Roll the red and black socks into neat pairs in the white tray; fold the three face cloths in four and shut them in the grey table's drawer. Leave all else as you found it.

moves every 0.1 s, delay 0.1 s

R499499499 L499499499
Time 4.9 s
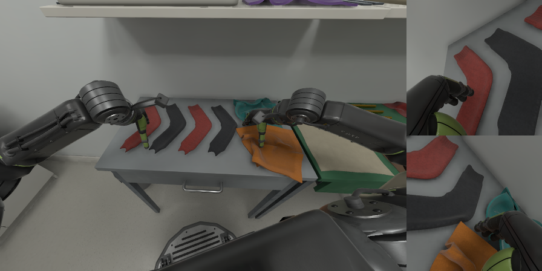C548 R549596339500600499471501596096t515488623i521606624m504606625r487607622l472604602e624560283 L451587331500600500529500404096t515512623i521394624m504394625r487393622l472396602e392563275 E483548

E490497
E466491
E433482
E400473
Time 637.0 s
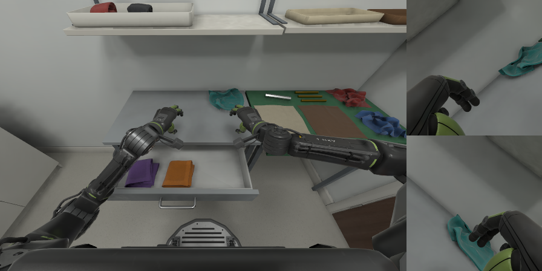C549 R536603355484583553477444580060t515509624i524584626m506585625r490540566l479539560e619564281 L473603355515583554477556420060t515491624i524416625m506416625r490460566l478461559e408613267 E500550

B501463500
B501473500
B501482501
B500491500
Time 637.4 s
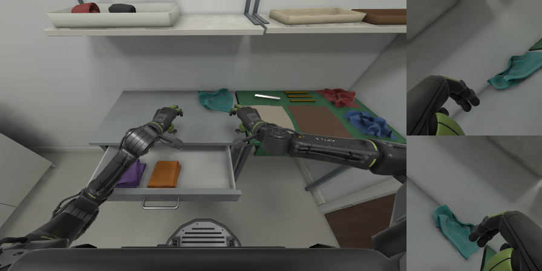C550 R535603355484583553477444580060t515509624i524584626m506585625r490540566l479539560e618564282 L473603355514583554477556420060t515491624i524416625m506416625r490460566l478461559e407613267 E500550

hold
hold
hold
hold
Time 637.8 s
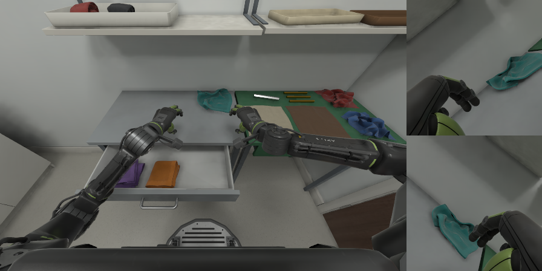C549 R536603355484583553477444580060t515509624i524584626m506585625r490540566l479539560e620564281 L473603355515583554478556420060t515491624i524416625m506416625r490460566l478461559e409613267 E500550

R501499509500499500500t500501500m500499500 L507499511501501500500m500501500
R499499519501498500500 L512499522501502500500t500499500i500501500
R499499523501498500500t500506500i500498500m500497500r500500499l500500499 L515500526502502499500m500501500
R500500522501498500500t500501500i500500499m500499500r499500500l500501500 L515501525502502499500t500498500
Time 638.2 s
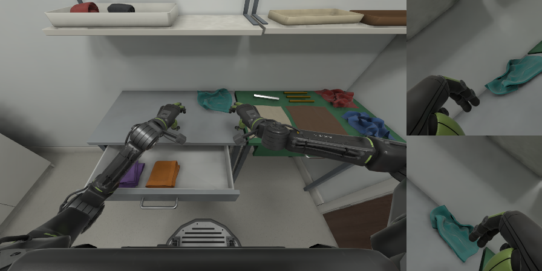C550 R536603362483583554475444579058t515511624i524584626m506583625r490540566l479539559e618564283 L478603363516582555476557421059t515490624i524416625m506416625r490460566l478461559e413613272 E500550

R500500521501498501500t500505500i500497500m500497500r500500499 L514500524502503499500i500501500m500501500
R499500520501498501500t500499500i500499500m500499500r500500501l500500501 L514499523
R499500520501498500500e493498509 L513500522502502500500i500501500m500501500
R499500520502498500500e493497509 L513501523502502499500t500499500
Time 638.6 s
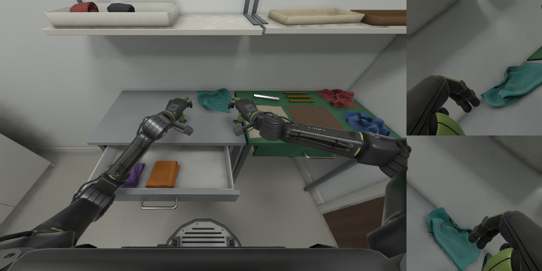C550 R536604371481582554473443578054t515513624i524582625m506581625r490540566l479539560e616564286 L484603373519581556474559424057t515489624i524417625m506417625r490460566l478461559e419611279 E500550

R499501520501498500500e493500508 L512502522502503499500t500494500i500503500m500502500r500500499
R499502519501498500500t500501500i500499500m500499500e492502508 L513501521t500499500i500501500m499500500r500499500
R500502518501498500500t500501500 L512501521501502499500t500495500i500503500m500503500r500500499
R499502518501498500500 L512501521501502499500t500500501i500501500m500501500r500500501
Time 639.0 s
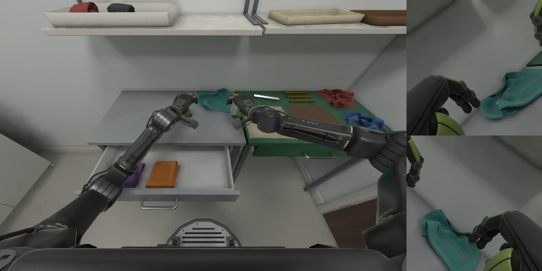C550 R536605380479581554471442576053t515513624i524581625m506581625r490540566l479539560e613564290 L490605383522580557472560426052t515486624i524419625m506418625r490460566l478461559e424609285 E500550

R499501518501498501500i500499500 L511502520502502500500t500501500
R499502517501498501500 L511502519502502500500t500502500m500501500
R500502517501498500500t500505500i500497500m500497500r500500499l500500499 L510502518501502499500t500501500
R499502516t500501500i500499500m500499500 L510502518501502499500t500499500
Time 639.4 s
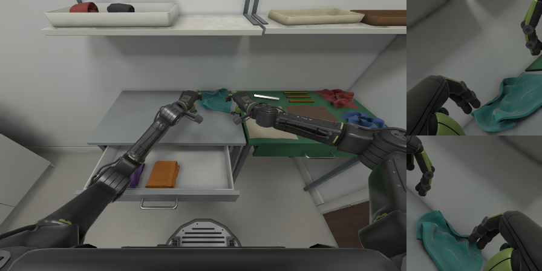C550 R535607389477581555469441574049t515515624i524579625m506579625r490540566l479539560e609565293 L496606393524579557469562428051t515486624i524420625m506420625r490460567l478461559e429606290 E500550

R499501516501499500500t500505500i500497500m500497500 L511503517501502499500t500499500i500501500
R498502516501498500500t500499500i500499500m500500499 L510502517i500500501
R499503516501498500500m500500499 L510502517501502500500t500495500i500502500m500503500r500500499
R499504516501498501500t500499500m501500500r500500501 L510504517501502500500t500499500i500501500m500501500
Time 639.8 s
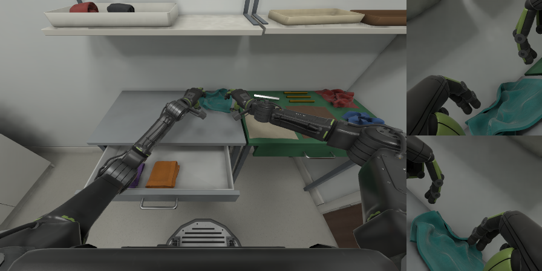C550 R535608395475580555467440573048t515516624i524578625m506578625r490540566l478539559e605567296 L500608400526578557468563429049t515485624i524420626m506421625r490460566l478461559e435601295 E500550

R499505516501498501500m500500501 L510505517501502499500t500495500i500503500m500503500
R499507516501498500500t500501500m500501501 L510506517501502499500t500499500i500501500m500501500
R498506515501498500500i500499500m500499500 L510507516501502500500t500501500
R498506513m500499500 L508507514501502500500m500499500
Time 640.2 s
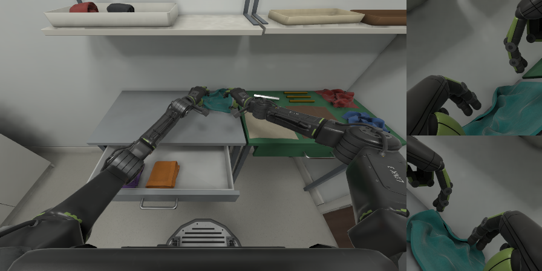C550 R535611402473579555465439571048t515516624i524578625m506579626r490540566l478539559e599570299 L505611408528577557466564431044t515482624i524423625m506423625r490460566l478461559e441596300 E500550

R498507511501499500500 L506507511
R499507508501499500500 L504506508
R499505505 L503505505
R499505502 L501505503
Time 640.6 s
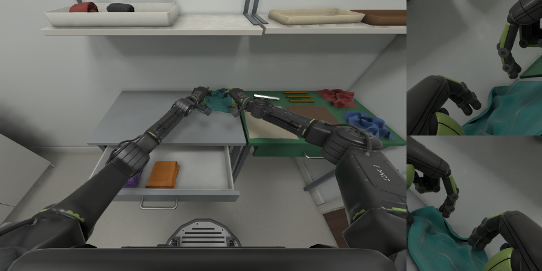C550 R534615407472579555464438570047t515516624i524577625m506578626r490540566l478539559e595573301 L507615412529577557465564431047t515484624i524423625m506422625r490460566l478461559e445592303 E500550

R499505501 L501505502
R499505501 L501505502
R499505501 L500505501
R499504500 L500505500
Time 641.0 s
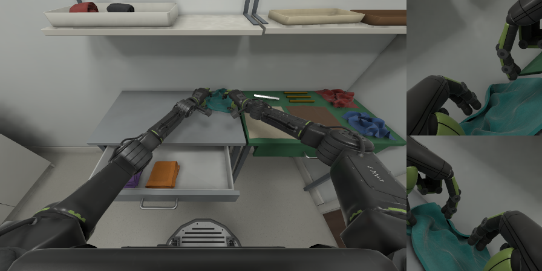C550 R534618407472579555464438570047t515516624i524577625m506578626r490540566l478539559e593575301 L508618414529577557465564431047t515484624i524423625m506422625r490460566l478461559e447590304 E500550

R499504500 L500504499
R499504500 L500503499
R499502499 L499503499
hold
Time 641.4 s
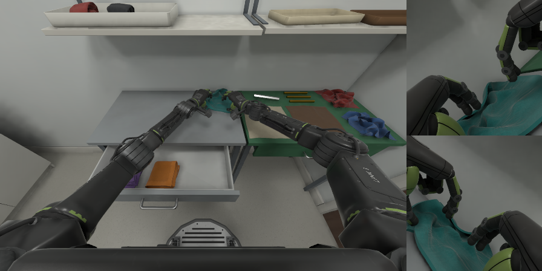C550 R534620408472579555465438570046t515516624i524577625m506578626r490540566l478539559e592577301 L508619414529577557465564432044t515482624i524423625m506422625r490460566l478461559e448590304 E500550

hold
Lt500503500
Lt500504501
hold
Lt500505501
R498498499t500499500
Lt500505500
Lt500506500
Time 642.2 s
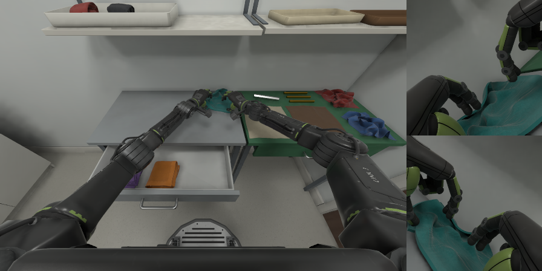C550 R534619408472579555464438570047t515516624i524577625m506578626r490540566l478539559e592577301 L508619414529577557465564432045t515483624i524423625m506422625r490460566l478461559e448589304 E500550

hold
Lt500506500
R499499499 Lt500506500
R499500499 Lt500507500
L498502497
R500500499 L497502497t500507501
L495502497500500500500
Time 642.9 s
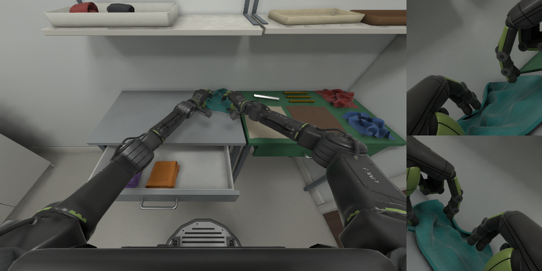C550 R534620408472579555464438570046t515516624i524577625m506578626r490540566l478539559e592577301 L508619414529577558465564432046t515483624i524423625m506422625r490460566l478461559e448590304 E500550

R499500499 L494502496
R499500498 L493502495
R499499497 L492503495
R499499496500501500500 L491503494t499507500
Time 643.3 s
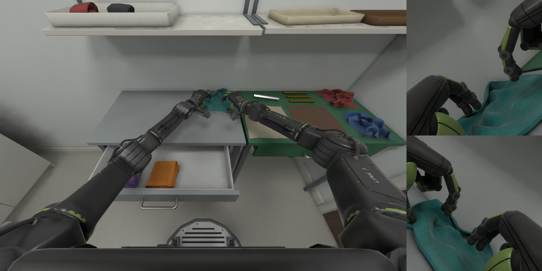C550 R534620407472579555464438570045t515517624i524577625m506578626r490540566l478539559e592578301 L506619413529576558465565432046t516483625i524423625m506422625r490460566l478461559e445592303 E500550

R499499496t500497500 L490503494499499500500
R500499495500501500500 L490503493t499508500
R500500495500501500500 L489502493499498501500
R500500494500502500500 L488502493t498509500
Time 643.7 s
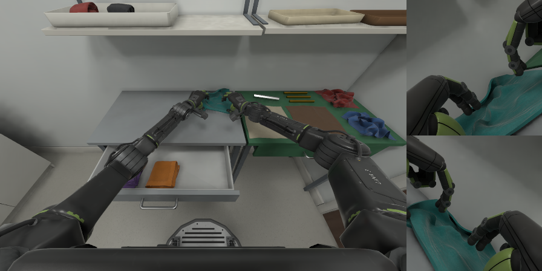C550 R534620406473579555466438571046t515517624i524577625m506578626r490540566l478539559e594578300 L502619411528577557466564431046t516483624i524423625m506422625r490460566l478461559e442595301 E500550

R499499494t501497501 L488503492
R499499494500501500500 L488503492500498500500
R499499494500501500500 L489503492499498500500
R500500493500501500500 L490503492
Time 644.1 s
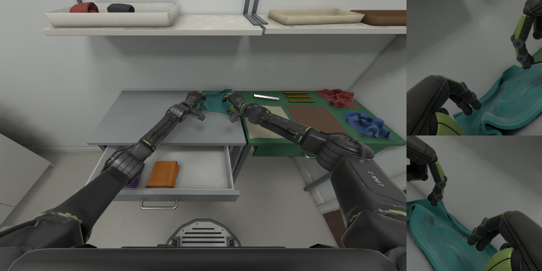C550 R534620403474579556467438572046t515517625i524577625m506578626r490540566l478539559e596579298 L499619408527577558468564430047t515484624i524423625m506422625r490460566l478461559e439599298 E500550

R500500493500501500500 L490503492499499501500
R499500493500501500500t500496500e504499498 L491503491499498501500
R499500493500501500500 L492503491
R499499493500501500500 L492503491500499500500
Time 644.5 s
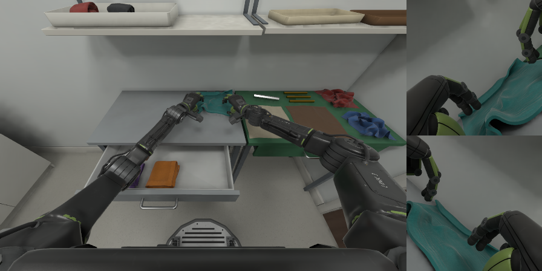C550 R534620401475579556468438572046t515517625i524577625m506578626r490540566l478539559e598579297 L495618405526578557468563429047t514484624i524423625m506422625r490460566l478461559e436602295 E500550

R499499492500502500500 L492503490500498500500
R499500492t500496500 L493503489
R500500492 L493503489499499501500
R500500491500501499500t500496500 L493503489499499501500
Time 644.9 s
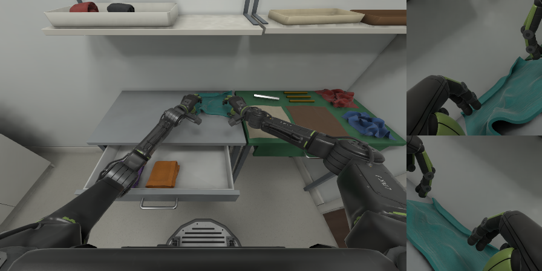C550 R534620397476579556470438573046t515517624i524577625m506578626r490540566l478539559e600579295 L493618401524578558469563428047t514484624i524423625m506422625r490460566l478461559e433605292 E500550

R499499491t500495500 L493503488
R499499490500501500500 L493503487499498500500
R499500490 L494503487t500507501
R500500489500501500500t500496500 L495503487
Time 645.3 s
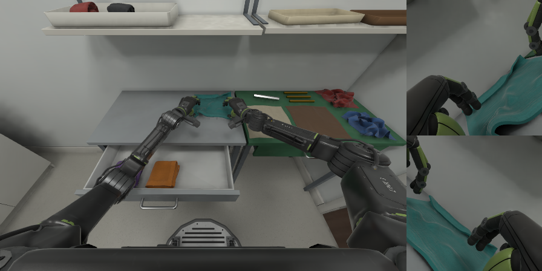C550 R534619393477579557471439573047t515516624i524577625m506578626r490540566l478539559e602580293 L491618396523578558471562428046t514484624i524423625m506422625r490460566l478461559e431609288 E500550

R500500489500502500500 L494503487500499500500t501508501
R499500489 L494503486499498500500
R499500488500501500500 L495503485499498501500
R500500488500501500500 L495503485e494507490
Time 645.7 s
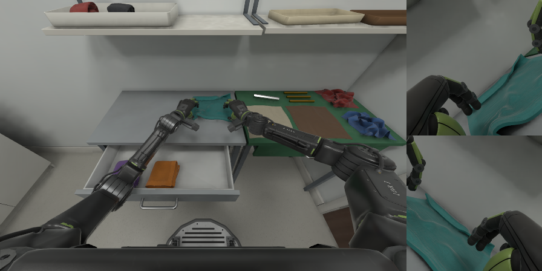C550 R534619389478579557472439574047t515516624i524577625m506578626r490540566l478539559e605581291 L489618391522578558472562427046t515483625i524423625m506422625r490460566l478461559e430612283 E500550

R499500488500501500500 L495503485499499500500e493506489
R499500491500501500500 L496503488499499500500e496505491
R499499495 L497503493t501509500e499503495
R500500498 Le500502498
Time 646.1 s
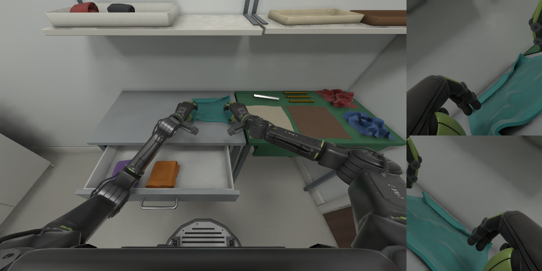C549 R534620386479579558473439574047t515516624i524577625m506578626r490540566l478539559e606581289 L488618387522579558473562426046t515484625i524423625m506422625r490460566l478461559e428614280 E500550

hold
Lt500509499
L499503498
R499500495 L498503493
R499500489500501500500 L497502487
R499500485 L496502485500501500500
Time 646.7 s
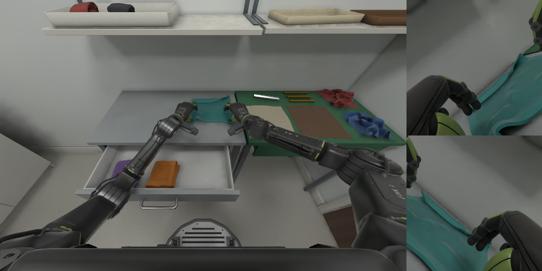C550 R534619384479579558473439574047t515516624i524577625m506578626r490540566l478539559e607582288 L488619385521579558473562426047t515484624i524423625m506422625r490460566l478461559e427615278 E500550

R500500485 L497502484t500508501
R500500486500501500500t500496501 L497502484t500507501
R499500486 L497502485
R500500486500501500500 L496502485499501500500
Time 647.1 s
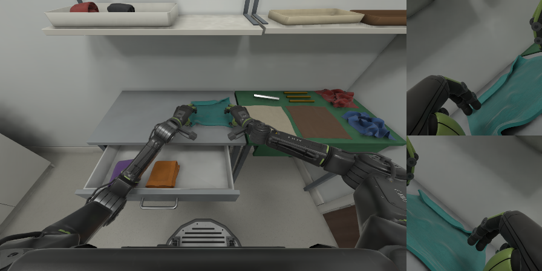C549 R534619378480579558474439575046t515516624i524577625m506578626r490540566l478539559e610583285 L487618379522578558472562427048t515485624i524423625m506422625r490460566l478461559e425617274 E500550

R500500487e505499495 L497502485
R499500487500501500500e504499496 L497502485500501500500t500506500
R499500487e504501495 L497502486
R500501487500501500500e504502494 L497502486
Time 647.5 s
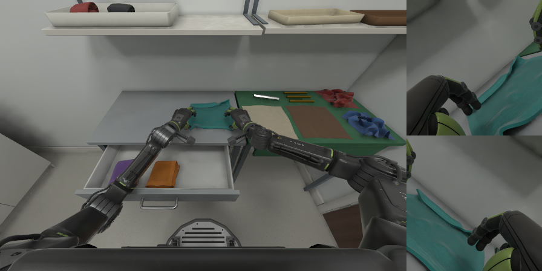C549 R534619373481579558475439575046t515516625i524577625m506578626r490540566l478539559e612583283 L486618373523578558471562427048t515485624i524423625m506422625r490460566l478461559e422618270 E500550

R500500487 L498502486t499506501
R500500487t500495500 L498501486
R500501488500501500500 L498501487
R500501488 L498502487t500506500
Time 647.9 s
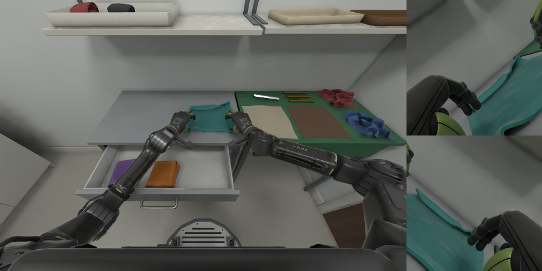C549 R534619368481579558476439575046t515516625i524577625m506578626r490540566l478539559e613583281 L486618368523578558471562427047t515485625i524423625m506422625r490460566l478461559e421620266 E500550

R499500487 L498502487
R499500488t500495500 L498502487e493501492
R499500488500501500500 L499502487e493500492
R500500488t500495499 L499501487t501506500e496502491
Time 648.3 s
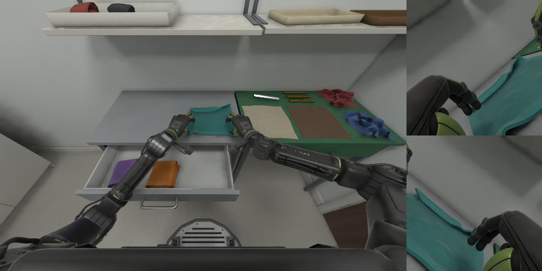C549 R534619363481579559476439575046t515516625i524577625m506578626r490540566l478539559e615584278 L485618363523578558471562427047t514484625i524423625m506422625r490460566l478461559e419620263 E500550

R500500488 L498502487e498503490
R500501489 L498502487e498503490
R500500489500501500500 L498501488e498502491
R500500489t500496501 L499501488e498502491
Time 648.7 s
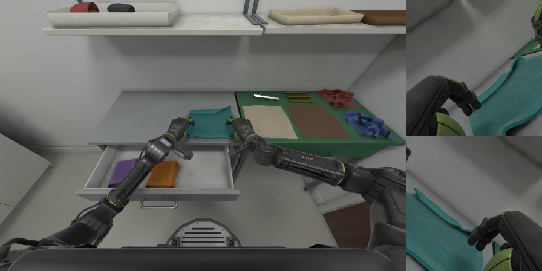C549 R534619357482579559478439576047t515516623i524577625m506578626r490540566l478539559e616584276 L485618357523578558471562427047t515484624i524423625m506422625r490460566l478461559e418621259 E500550

R500500489 L499501489e498502491
R499500490 L499502489e498502491
R499501490 L499502489e498502491
R500501490500501500500 L499501489e499502491
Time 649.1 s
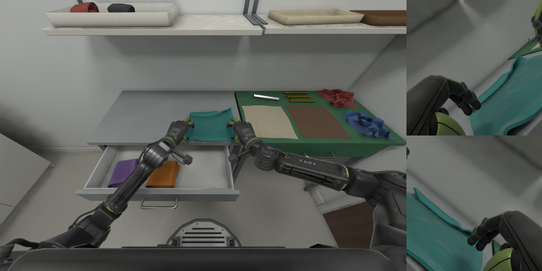C549 R534619353482579559478438576047t515516624i524577625m506578626r490540566l478539559e617584274 L485618353523578558471562427047t515484624i524423625m506422625r490460566l478461559e417622256 E500550

R500501490 L499501489e499502491
R499500493 L499501492e499501494
Le500501497
Lt500502500
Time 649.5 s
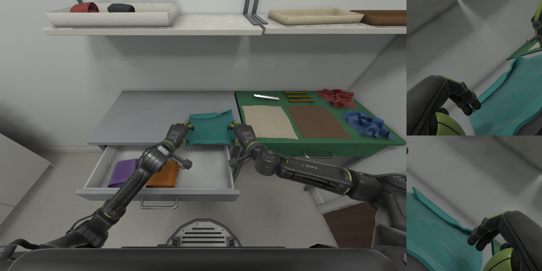C549 R534619350483579559478438576048t515515624i524577625m506578626r490540566l478539559e618585273 L485619350523579557471562427051t516488625i524423625m506422625r490460566l478461559e417623253 E500550

Lt499499500
Rt500499500 Lt499498500
Lt499497500
R500496500t500501500 L499495500t500496500
R500491500t500500501i500502500m500501500 L499491500t500498500i500498500m500499500
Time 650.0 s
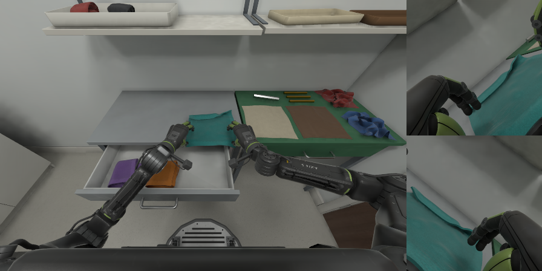C549 R534619350483579559478439576050t515513624i524577625m506578626r490540566l478539559e618584273 L485618350523579557471562427050t515487625i524423625m506422625r490460566l478461559e417623254 E500550

R500488499 L500489498500499500500
R499488497501500500500t500499500i500503500m500503500 L500491496500497500500t500501500i500497500m500497500
R499490493502500500500 L500492493501497500500
R499493489502500501500t500498499i500504500m500504500 L501495489502497500500t500503500i500497500m500496500
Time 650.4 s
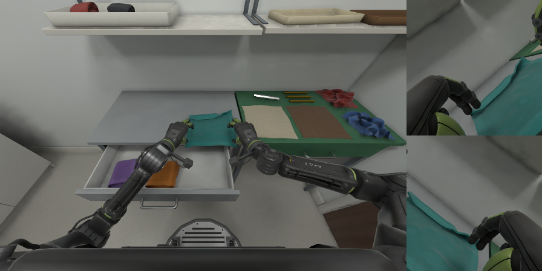C549 R534615349483578560478438575052t515513625i524580625m507580626r490540566l478539559e619583273 L485614349521578558473562426052t515486625i524420625m506420625r490460566l478461559e418623253 E500550

R499496487502500501500i500503500 L500498488502497499500
R499498487502500501500t500497500i500504500m500504500e503499495 L500499488503497499500t500504500i500496500m500496500
R499501488503500500500 L500500488503497499500
R499503488503500500500t500496500i500503500m500503500 L500502488503498499500t500504500i500496500m500497500
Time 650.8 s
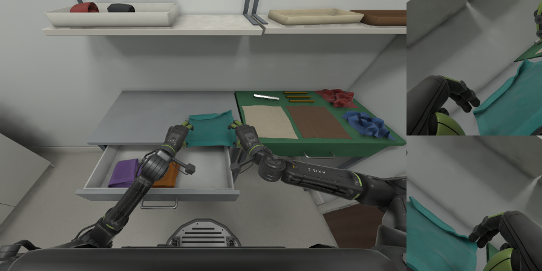C549 R534614344482576563479435573059t515510624i524584625m507584625r490540566l478539559e620583270 L485614344519576562477565428059t515490625i524416625m506416625r490460566l478461559e422626246 E500550

R499506488503500501500 L499505490503498499500
R500506490503500501500t500498500 L499506491503498499500
R500504494 L500504494
R499501498 L500502498
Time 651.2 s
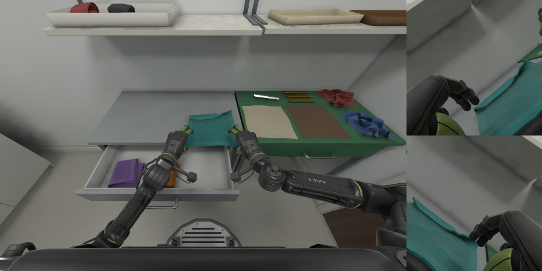C549 R534616340481573565480432570064t515507624i524586625m507586625r490540566l478539559e620586268 L485616340519573565480568430064t515493625i524414625m506414625r490460566l478461559e424627239 E500550

hold
hold
L499499500
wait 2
L499499500
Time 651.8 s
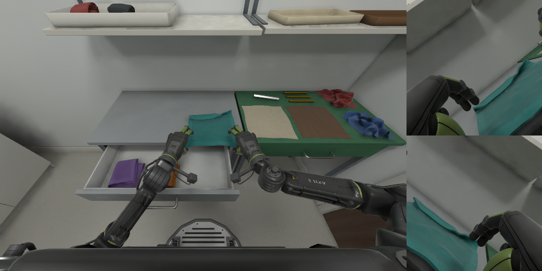C549 R534616340481573565480432571064t515507624i524586625m507586625r490540566l478539559e620586268 L485616340519573565480568430064t515493625i524414625m506414625r490460566l478461559e424627239 E500550

hold
L499499500
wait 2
R500504500502500501500i500501500m500501500 L500504500501500500500m500499500
R500509500503500501500t500499500 L501509500503500499500t500501500i500499500
R500511500503500501500i500501500m500501500 L501511500503500499500
